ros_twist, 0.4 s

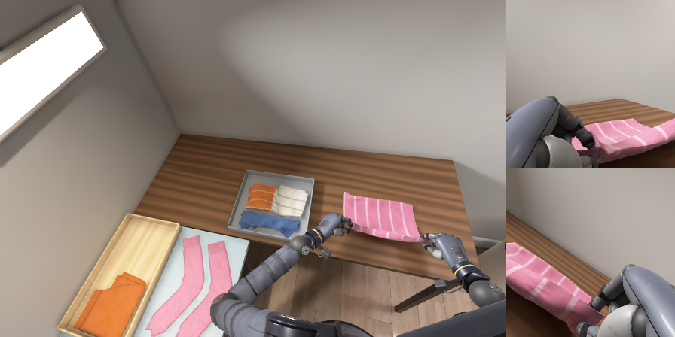R 478 -180 64, 48 25 -84, 85 13 52, 0, tips 16 39 123, 17 54 124, 6 45 63, -10 43 56, -22 42 51. L 493 59 61, 21 -78 -59, -84 17 -52, 0, tips 13 -43 122, 17 -52 123, 6 -45 63, -10 -43 56, -22 -42 51. Base. Camera 54 213 972, 58 24 -78, 21 -97 -14

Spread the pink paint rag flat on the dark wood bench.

right_twist: {linear: {x: -0.093, y: 0.003, z: -0.057}, angular: {x: 0.02, y: -0.11, z: 0.01}}
right_gripper: {position: 0.000}
right_thumb: {thumb_x: 0.000, thumb_y: 0.000, thumb_z: 0.000}
right_index: {index_x: 0.000, index_y: 0.000, index_z: 0.000}
right_middle: {middle_x: 0.000, middle_y: 0.000, middle_z: 0.000}
right_ring: {ring_x: 0.000, ring_y: 0.000, ring_z: 0.000}
right_little: {little_x: 0.000, little_y: 0.000, little_z: 0.000}
left_twist: {linear: {x: -0.088, y: 0.003, z: -0.052}, angular: {x: 0.05, y: -0.12, z: 0.05}}
left_gripper: {position: 0.000}
left_thumb: {thumb_x: 0.000, thumb_y: 0.000, thumb_z: 0.000}
left_index: {index_x: 0.000, index_y: 0.000, index_z: 0.000}
left_middle: {middle_x: 0.000, middle_y: 0.000, middle_z: 0.000}
left_ring: {ring_x: 0.000, ring_y: 0.000, ring_z: 0.000}
left_little: {little_x: 0.000, little_y: 0.000, little_z: 0.000}
cmd_vel: {linear: {x: 0.000, y: 0.000}, angular: {z: 0.000}}
